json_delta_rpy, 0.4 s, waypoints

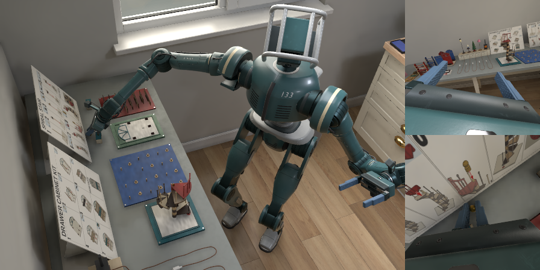R 486 -693 22, 32 -52 -80, -85 -53 1, 14. L 319 435 287, 86 -51 -7, -49 -77 -41, 110. Base. Camera 1294 454 1411, -58 -38 -73, -58 82 4

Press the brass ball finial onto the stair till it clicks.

{"right": {"position": {"x": -4.5, "y": 28.0, "z": 115.1}, "rotation": {"roll": -0.1, "pitch": -0.2, "yaw": 1.5}, "grip": 0.00}}
